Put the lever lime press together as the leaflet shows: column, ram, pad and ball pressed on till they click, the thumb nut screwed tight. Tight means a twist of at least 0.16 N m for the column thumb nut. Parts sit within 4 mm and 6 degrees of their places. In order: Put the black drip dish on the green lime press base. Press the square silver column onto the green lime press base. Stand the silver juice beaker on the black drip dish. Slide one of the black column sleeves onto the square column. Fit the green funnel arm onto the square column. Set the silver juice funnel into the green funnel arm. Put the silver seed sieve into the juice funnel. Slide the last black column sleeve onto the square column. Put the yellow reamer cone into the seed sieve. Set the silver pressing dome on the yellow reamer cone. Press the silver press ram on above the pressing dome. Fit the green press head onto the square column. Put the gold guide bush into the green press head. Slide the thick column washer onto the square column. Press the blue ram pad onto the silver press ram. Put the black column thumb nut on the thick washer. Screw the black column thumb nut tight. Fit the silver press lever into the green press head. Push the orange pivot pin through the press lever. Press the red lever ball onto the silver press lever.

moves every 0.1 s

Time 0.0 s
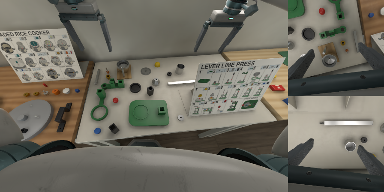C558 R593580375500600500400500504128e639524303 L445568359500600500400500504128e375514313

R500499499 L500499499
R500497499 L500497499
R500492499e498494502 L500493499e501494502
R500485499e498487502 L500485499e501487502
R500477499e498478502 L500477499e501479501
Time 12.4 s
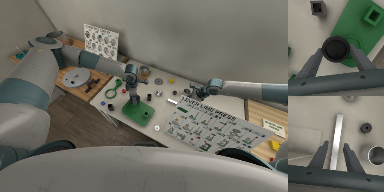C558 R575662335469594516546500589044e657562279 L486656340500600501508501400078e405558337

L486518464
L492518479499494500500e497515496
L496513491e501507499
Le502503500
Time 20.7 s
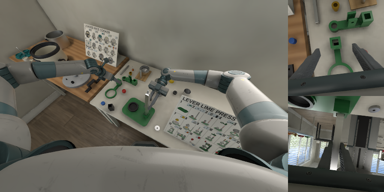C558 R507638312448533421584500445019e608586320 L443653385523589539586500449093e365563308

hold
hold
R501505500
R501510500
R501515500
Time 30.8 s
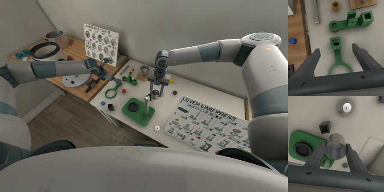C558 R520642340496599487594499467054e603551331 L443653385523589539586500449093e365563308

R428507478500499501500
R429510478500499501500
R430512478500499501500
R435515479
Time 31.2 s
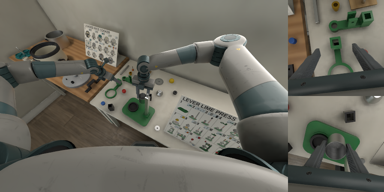C558 R501645335496599487595499468054e582556336 L443653385523589539586500449093e365562308

R442519481500499501500
R460521487
R477521492
R491515496
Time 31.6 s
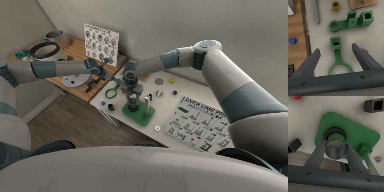C558 R483652329496599486595499469054e568562337 L443653385523589539586500449093e366562309

hold
hold
hold
hold
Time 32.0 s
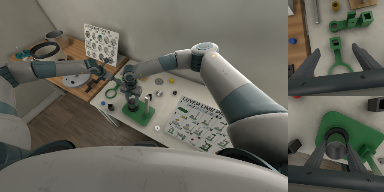C558 R482654329495599486595500469054e567564337 L443653385523589539586500449093e365562309

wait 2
R502499500
R503498500e500498500
Re500498500
R502498499
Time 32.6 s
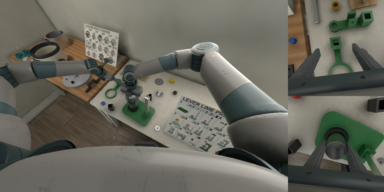C558 R482654329495599486595500469054e567563337 L443653385523589539586500449093e365562309

hold
hold
R501503498501500500500
R500507497
R500510496
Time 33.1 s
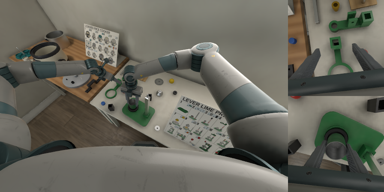C558 R483655329496599487595500469054e567564337 L443654385523589539586500449093e365563309

R500510497501500500500
R501509498
R501509499
R501509499
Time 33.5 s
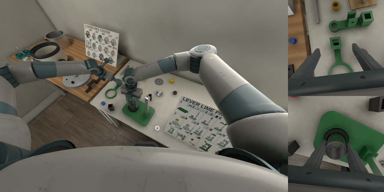C558 R482659329496599488595500469054e567566337 L443654385523589539586500449093e365563309

R501508499
R501505499
hold
hold
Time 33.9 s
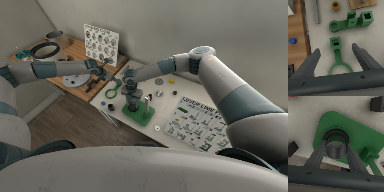C558 R482661329496599487595500469054e566567337 L443653385523589539586500449093e365563309

R501502499500500500515
hold
hold
hold
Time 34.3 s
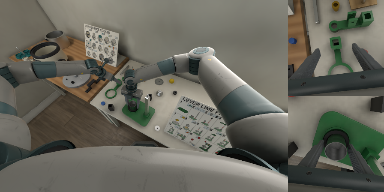C558 R482661329496599487595500469069e566568336 L443654385523589539586500449093e365563309

R501493500
R502482501
R503469504
R505459507
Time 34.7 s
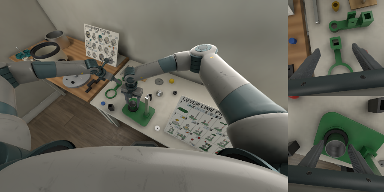C558 R483656330496599487595500469069e567565337 L443653385523589539586500449093e365563309

R513459515497498501500
R527465526491495502500
R539477537485492504500
R547488542481489505500
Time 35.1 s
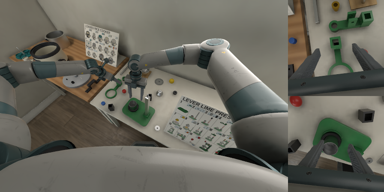C558 R491646338495597478597499474069e574560337 L443653385523589539586500449093e366563309

R549498544480488505500
R550507544479488504500
R548514542480488503500
R544518538481489503500
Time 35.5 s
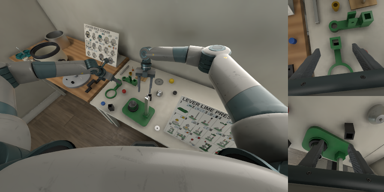C558 R506648352495589456599499487069e579565336 L443653385523589539586500449093e365563308

R537518531484490502500
R529515523488493502500
R520510514492495501500
hold
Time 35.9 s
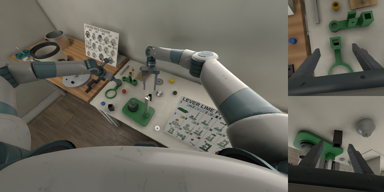C558 R514652359496583444600500494069e571572335 L443654384523589539586500449093e365563308

hold
hold
hold
hold
R501506495501499500488
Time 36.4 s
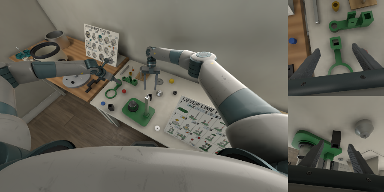C558 R515653360497582443600500495069e569573335 L443653384523589539586500449093e365563308

R501513489
R501520484
R500523482
R500525481500499500500
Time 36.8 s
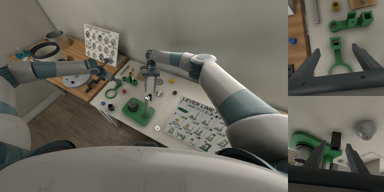C558 R515657357498582443600500496057e571575334 L443653384523589539586500449093e365563308

R500525480
R500522483
R500518485
R501512490
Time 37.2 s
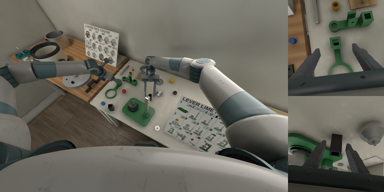C558 R515666351498582443600500497057e572580333 L443653384523589539586500449093e365563308

hold
hold
hold
hold
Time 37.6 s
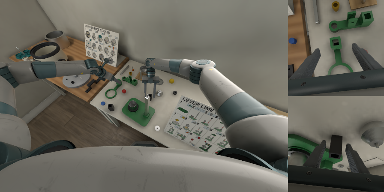C558 R515668350498582443600500497057e573581333 L443653384523589539586500449093e365563308

R500499499500500500460
R500499499500500500460
R500499498500500500460
R501499498500500500490
R501497498500500500490
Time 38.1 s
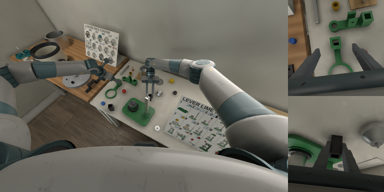C558 R515668350498582443600500497031e572581333 L443653384523589539586500449093e365563308

R501486498500500500490
R501473497
R500454494500503500500
R499440490500506500500
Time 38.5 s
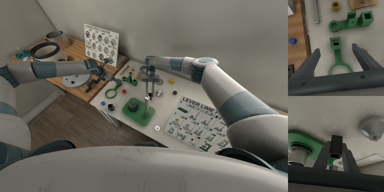C558 R515661350498582443600500496031e575577333 L443654384523589539586500449093e365563308

R498430485500510500500
R497426483500512500500
R497425481499513500500
R497424480499513500500e531459499
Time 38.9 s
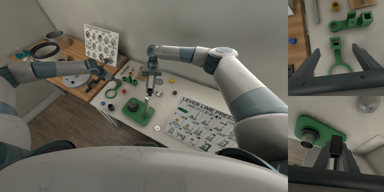C558 R513640345492583445599500485031e587565334 L443653384523589539586500449093e365563308

R497424480499513500500e528459498
R496424479499513500500e527459496
R496425477499513500500e526460494
R496426475499513500500e524461493 Le503499503
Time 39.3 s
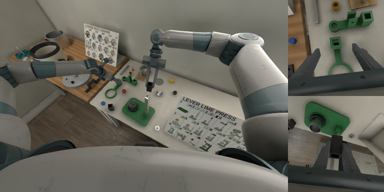C558 R512616339484583446596499471031e596551333 L443653384523589539586500449093e365562308

R496427472499513501500e525462491
R496431470499513501500e523462490
R495437466499513501500e522466489
R495446464499512500500
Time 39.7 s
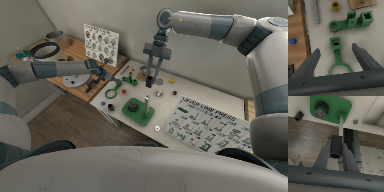C558 R510595331476583449591500457031e604539330 L443654385523589539586500449093e365562309

R495461461499510500500
R495476460499508500500
R496492462499507500500
R497505466499506500500
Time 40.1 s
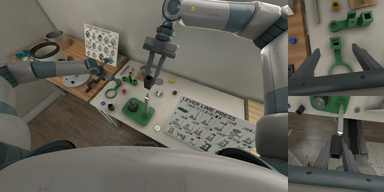C558 R508585319471583452586500448031e609532327 L443653385523589539586500449093e365562309

R498514475
R499520484
R500521492
R501520496
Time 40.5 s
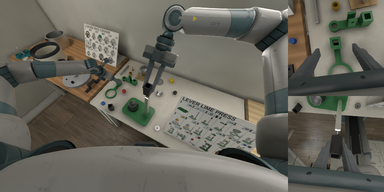C558 R507589313470582452584499446031e611535327 L443653385523589539586500449093e365562309

R501514498
hold
hold
hold
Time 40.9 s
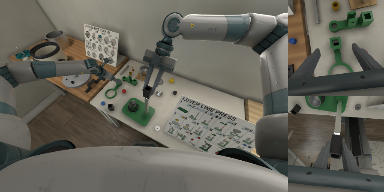C558 R507593313470582452584499446031e611537327 L443653385523589539586500449093e365562309

hold
R501503500501500501500
R501506500
R501508500
R501508499
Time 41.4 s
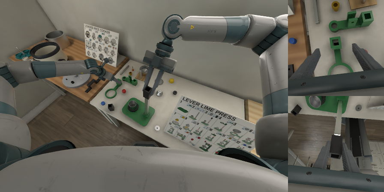C558 R507595313469582452584500446031e611538327 L443653385523589539586500449093e365562309

R501508499
R501507499
hold
R501502499
